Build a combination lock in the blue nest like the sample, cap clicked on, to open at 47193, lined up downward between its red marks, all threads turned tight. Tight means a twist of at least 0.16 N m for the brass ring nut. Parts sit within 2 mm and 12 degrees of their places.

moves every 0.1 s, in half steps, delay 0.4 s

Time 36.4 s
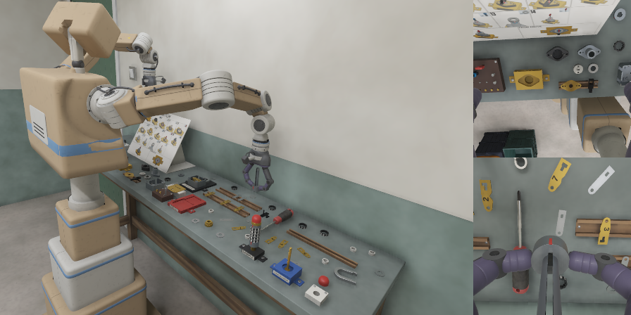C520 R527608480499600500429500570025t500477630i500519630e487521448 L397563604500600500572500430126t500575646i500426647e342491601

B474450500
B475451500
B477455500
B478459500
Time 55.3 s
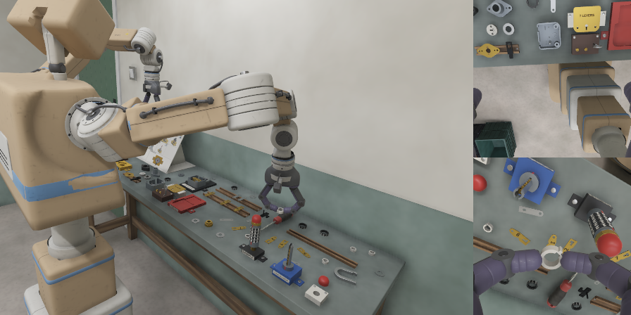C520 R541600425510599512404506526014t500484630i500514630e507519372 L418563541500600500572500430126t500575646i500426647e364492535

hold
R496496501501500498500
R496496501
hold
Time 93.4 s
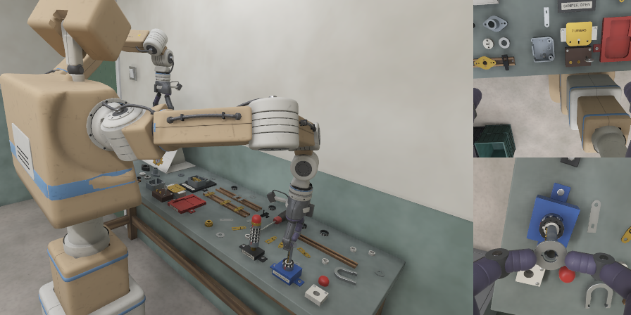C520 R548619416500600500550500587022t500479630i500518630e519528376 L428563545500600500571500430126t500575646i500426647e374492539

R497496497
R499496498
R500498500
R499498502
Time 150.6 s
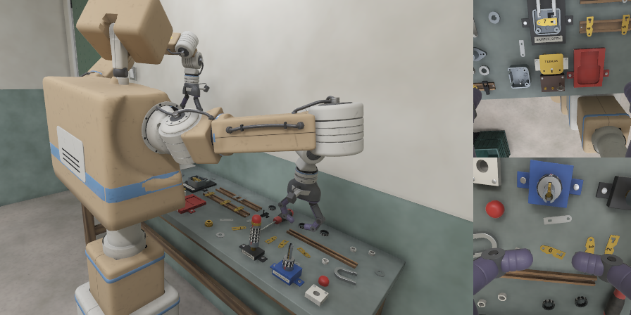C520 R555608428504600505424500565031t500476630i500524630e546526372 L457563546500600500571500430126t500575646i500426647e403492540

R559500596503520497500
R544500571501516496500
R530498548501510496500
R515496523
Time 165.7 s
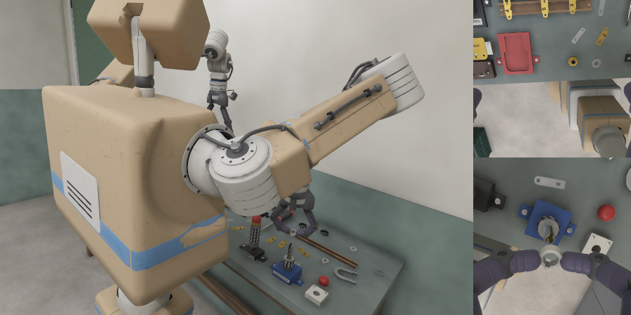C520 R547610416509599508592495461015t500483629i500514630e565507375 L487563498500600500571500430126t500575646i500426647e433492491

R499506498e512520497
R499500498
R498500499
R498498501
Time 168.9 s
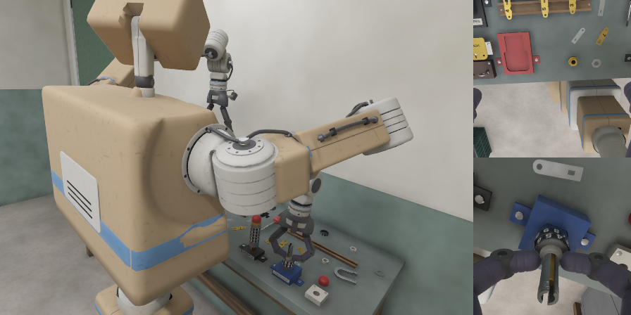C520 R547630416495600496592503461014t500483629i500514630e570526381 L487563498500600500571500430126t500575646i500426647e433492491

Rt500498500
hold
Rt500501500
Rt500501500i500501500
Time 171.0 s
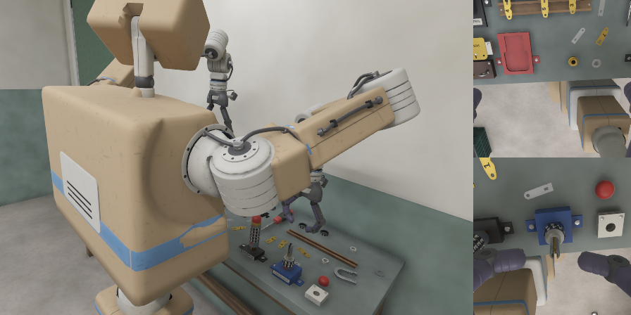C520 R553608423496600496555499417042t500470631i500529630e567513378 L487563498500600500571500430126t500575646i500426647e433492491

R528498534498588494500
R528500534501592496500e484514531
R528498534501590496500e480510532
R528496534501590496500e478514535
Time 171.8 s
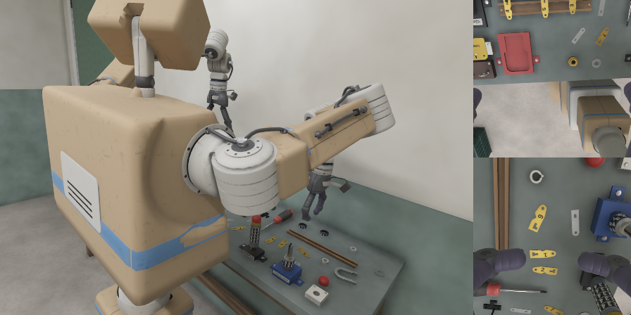C520 R566608439498600498432497427042t500470631i500529630e563520388 L487563498500600500571500430126t500575646i500426647e433492491

R518498520501560498500
R509498510501534498500
hold
hold
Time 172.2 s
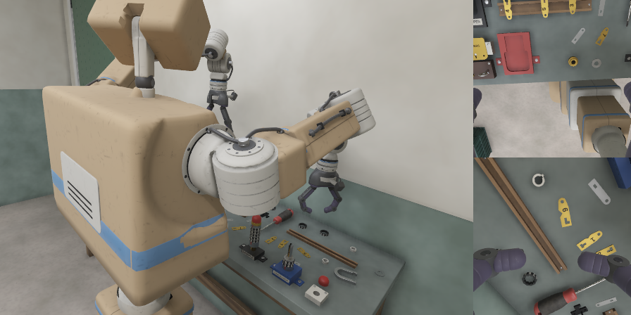C520 R572608446499600499401499485042t500470631i500529630e557524396 L487563498500600500571500430126t500575646i500426647e433492491

hold
R497498495500500500500
hold
B504501500
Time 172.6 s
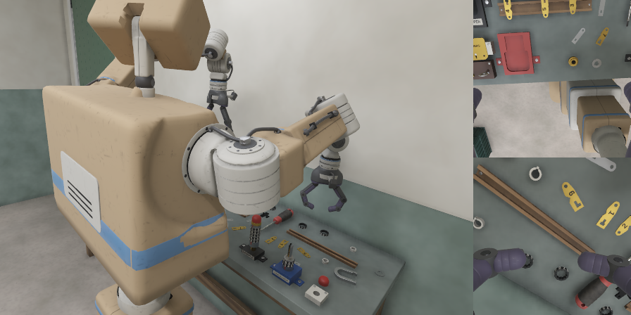C520 R575608450500600500401500514042t500470631i500529630e553527401 L487563498500600500571500430126t500575646i500426647e432492491

B512502500
B521504500
B528505500
B533506500
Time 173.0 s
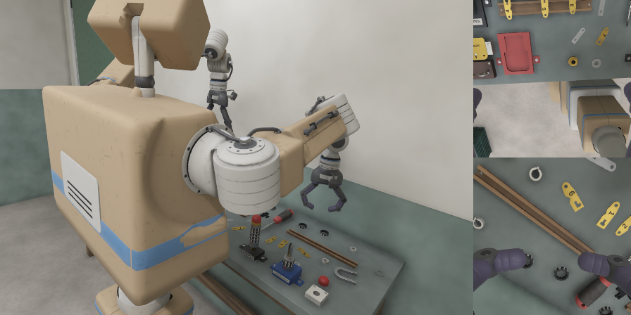C520 R575608450500600500401500514042t500470631i500529630e553527401 L487563498500600500571500430126t500575646i500426647e432492491

B536506501
B536506501
B534506500
B529506500
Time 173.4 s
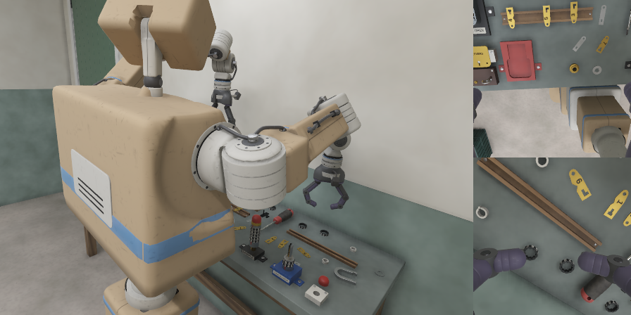C520 R580609456500600500401500513042t500470631i500529630e557528408 L491563504500600500571500430126t500575646i500426647e437492498

B522504500
B514502500
hold
hold
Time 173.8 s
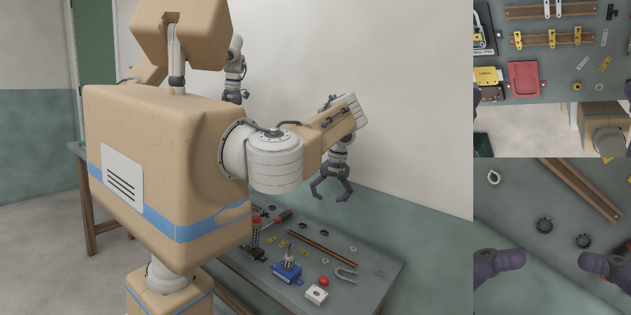C520 R588608469500600500401500513042t500470631i500529630e566527420 L500563517500600500572500430126t500575646i500426647e445492510

hold
hold
hold
hold
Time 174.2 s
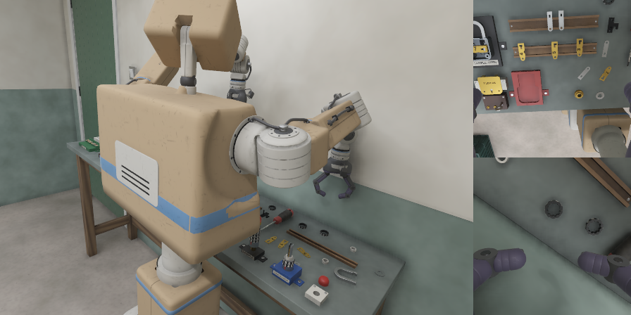C520 R592608475500600500401500513042t500470631i500529630e570527425 L503563523500600500572500430126t500575646i500426647e449492516

hold
hold
hold
hold
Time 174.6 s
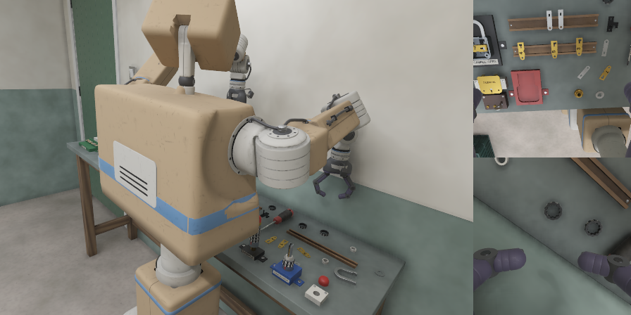C520 R592608474500600500401500513042t500470631i500529630e570527425 L503563522500600500572500430126t500575646i500426647e449492516

R497500495
R497516495
R497534495
R498556494
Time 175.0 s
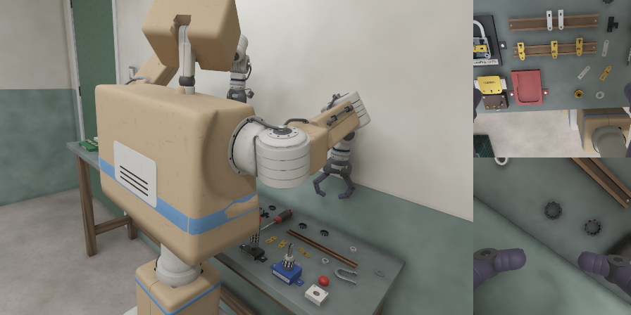C520 R592608474500600500401500513042t500470631i500529630e570527425 L503563522500600500572500430126t500575646i500426647e449492516

R498570492
R496574493
R497572495502500499500
R497556495
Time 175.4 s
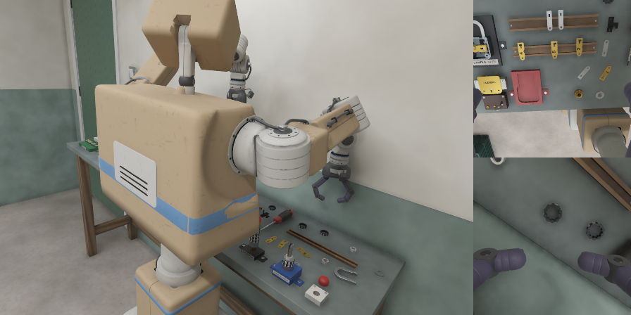C520 R592614474500600500401500513042t500470631i500529630e570530425 L503563522500600500572500430126t500575646i500426647e449492516

R497536495
R497520495
hold
hold
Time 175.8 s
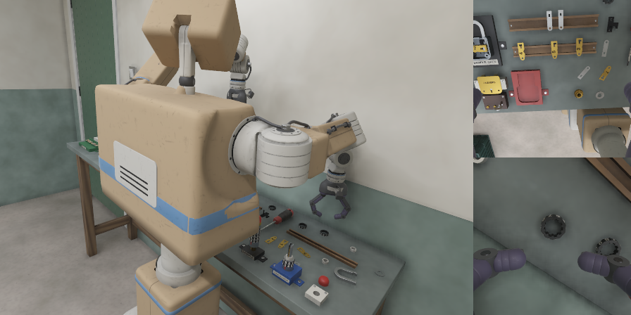C520 R592629474500600500401500513042t500470631i500529630e571540426 L503563522500600500572500430126t500575646i500426647e449492516

hold
hold
hold
hold
R496496493
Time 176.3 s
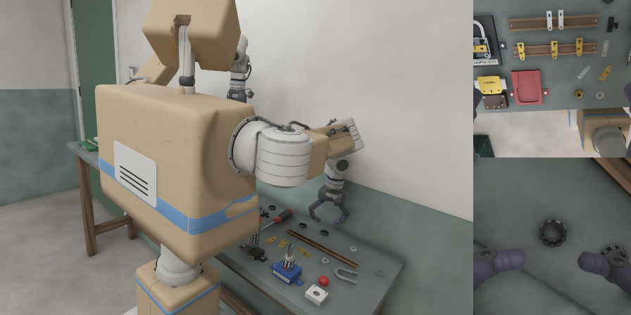C520 R592633474500600500401500513042t500470631i500529630e570543426 L503563522500600500572500430126t500575646i500426647e449492516

hold
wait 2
R498502494500526500500
R497508495500554500500
R496512493500570500500
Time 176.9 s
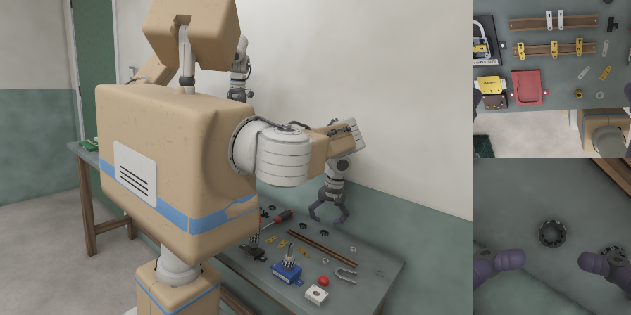C520 R591633474500600500401500513042t500470631i500529630e571543426 L503563522500600500572500430126t500575646i500426647e449492516

R496512493500578500500
R498512492500580500500
R496514493500582500500e486520508
R496514493500584500500e487516506
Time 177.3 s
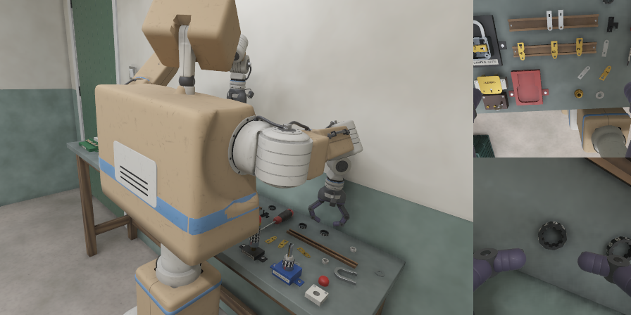C520 R591635474500600500408500538042t500470631i500529630e570545426 L503563522500600500572500430126t500575646i500426647e449492516

R496514493500580500500e486516508
R496518493502564499500e482526509
R497524495502544499500e474530511
R496522493500522500500e476524511
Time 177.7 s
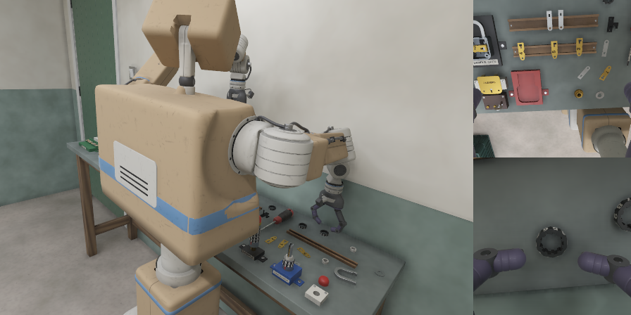C520 R591638473500600500445500583042t500470631i500529630e568550428 L503563522500600500572500430126t500575646i500426647e449492516

R497512495e484516509
R497504495e491510505
Re496504501
hold
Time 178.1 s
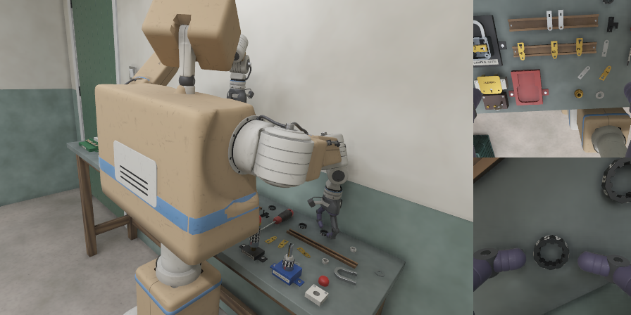C520 R591643473500600500483500599042t500470631i500529630e565554429 L503563522500600500572500430126t500575646i500426647e449492516

Ri500500501
Rt500506500i500495501
Ri500490501
Ri500495500
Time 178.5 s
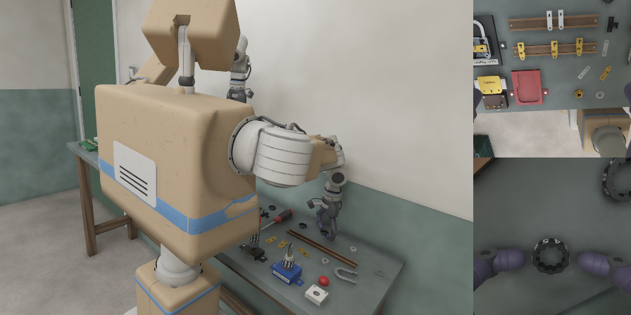C520 R591645473500600500485500599042t500470630i500529630e563556430 L503563522500600500572500430126t500575646i500426647e449492516

Rt500503500i500495500
Ri500497500
Rt500502500
Rt500499500i500498500
Rt500500499i500495498
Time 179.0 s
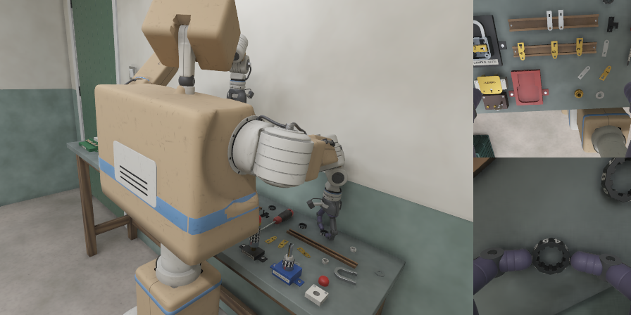C520 R591645474500600500485500599030t500476630i500522630e563556430 L503563522500600500572500430126t500575646i500426647e449492516

Rt500501499
Rt500503499i500494498
Ri500495499
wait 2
R496476493
R496450493e537458484
R498422492e549434474
R495404491e539426477
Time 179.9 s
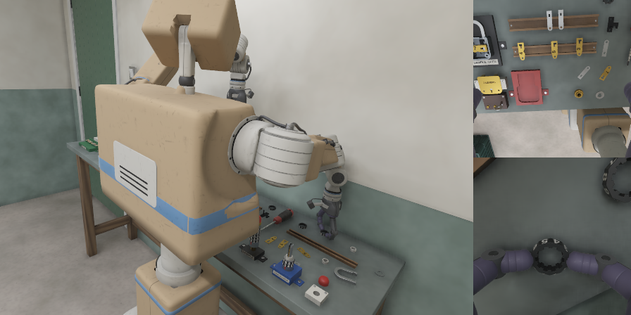C520 R591645473500600500484500599026t500476629i500519630e563556430 L503563522500600500572500430126t500575646i500426647e449492516

R493398489500496500500e528420482
R488400487500488500500e513420480
R481408474498462501500e519416470
R468426459499436502500e521424461
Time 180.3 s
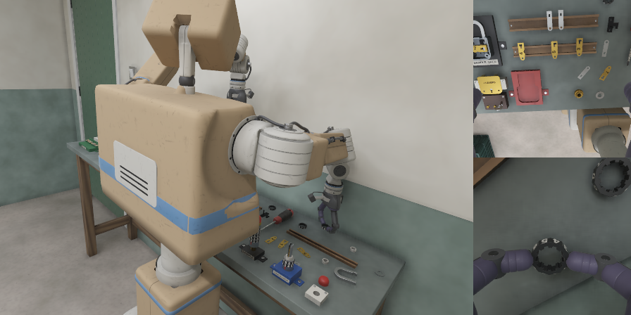C520 R592636474500600500484500599026t500476630i500519630e570548427 L503563522500600500572500430126t500575646i500426647e449492516

R460450451498418501500
R457476449498412501500
R458490451499410502500
R458496453499410502500
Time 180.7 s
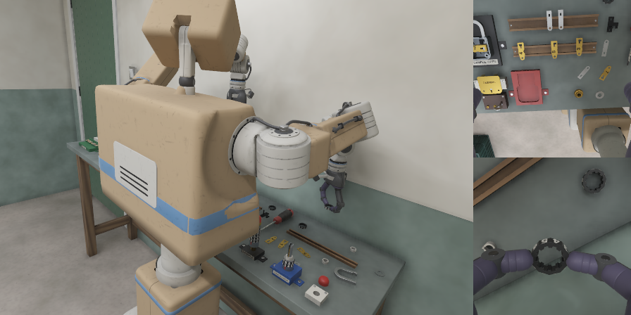C520 R590616472501600501472499596026t500476630i500519630e576530420 L503563522500600500572500430126t500575646i500426647e449492516

R458500453498412501500
R456500452498412501500
R458498451498410501500
R458498451500412500500
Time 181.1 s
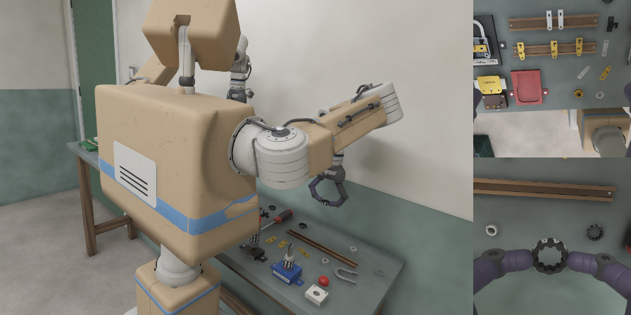C520 R582609461501600501421500561026t500476630i500519630e581519410 L503563522500600500572500430126t500575646i500426647e449492516

R458498451500412500500
R458498453499412502500
R460498453498410501500
R460498453498412501500e499484488
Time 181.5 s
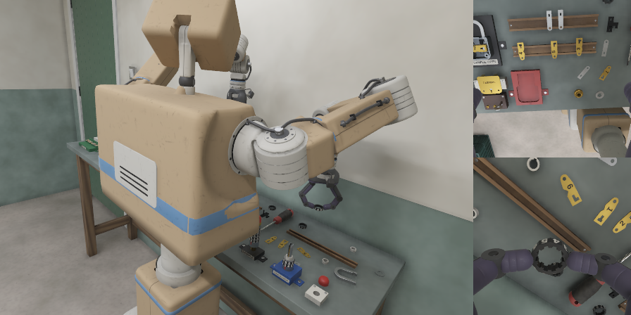C520 R573609452501600500400501500026t500476630i500519630e584515404 L503563522500600500572500430126t500575646i500426647e449492516

R458498453498410501500e497484490
R458498453500412500500e496488493
R462498460500426500500
R471498468498440501500
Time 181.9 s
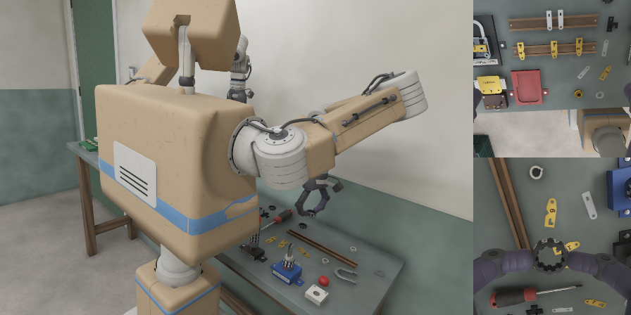C520 R565609442500600501421501439026t500476630i500519630e585513399 L503563522500600500572500430126t500575646i500426647e449492516

R483498482498466501500
hold
R499498498501500502500
R499498498
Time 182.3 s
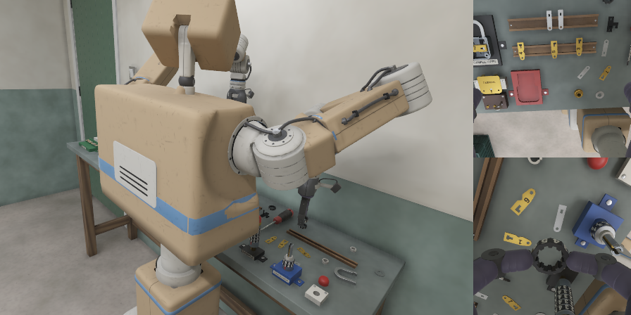C520 R556609432501600501471501404026t500476630i500519630e584509397 L503563522500600500572500430126t500575646i500426647e449492516

R498498499500500500500
hold
hold
hold
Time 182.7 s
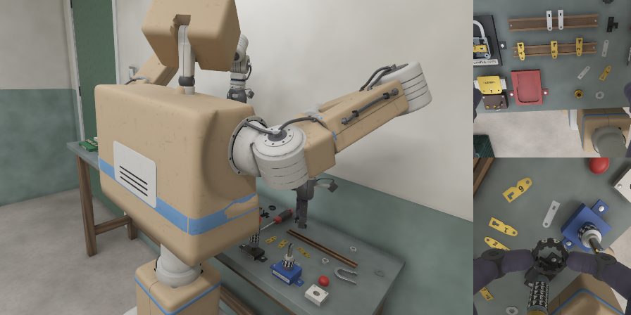C520 R554609430500600500486500401026t500476630i500519630e584509397 L503563522500600500572500430126t500575646i500426647e449492516

hold
R500498500
hold
hold
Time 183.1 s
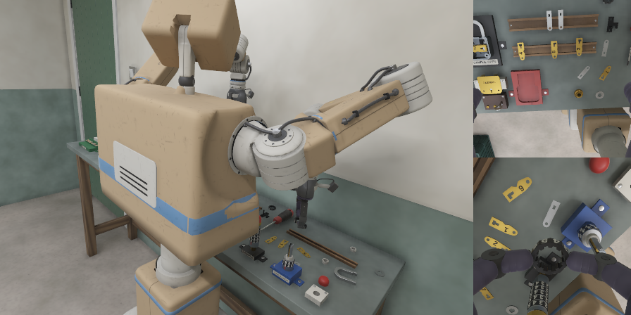C520 R554609430500600500486500401026t500476630i500519630e584509397 L503563522500600500572500430126t500575646i500426647e449492516

hold
B496499500
B484495500
B471491501
B464488501
B467490500
